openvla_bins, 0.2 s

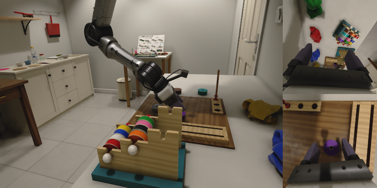R 149 46 687, 68 70 22, -6 35 -93, 64. L 135 -51 -15, 6 94 35, -95 -6 31, 94. Base. Camera 356, -6 -94 -35

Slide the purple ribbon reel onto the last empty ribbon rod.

129 143 133 128 128 128 153 128 128 128 128 128 128 255 128 128 128
